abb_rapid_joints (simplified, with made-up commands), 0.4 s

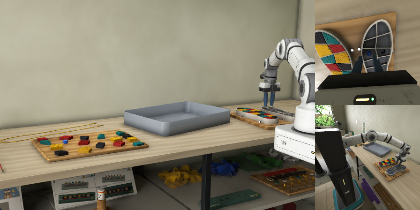R joints 121 66 45 0 68 -23, -322 -636 80, 0 -1 -100, -99 15 0, 30. Torso joints 507. Base. Camera 1292 1014 492, -47 -86 -19, -88 48 1
MoveAbsJ [121.1,66.3,45.1,0.3,68.1,-22.6], v10, fine, tool0;
g_MoveTo 29.5;
Set_torso [506.6];
Set_base [0.0,0.0,0.0];

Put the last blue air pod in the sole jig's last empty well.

MoveAbsJ [116.7,56.6,57.6,0.2,65.3,-15.1], v200, fine, tool0;
Set_base [-0.2,0.0,0.0];
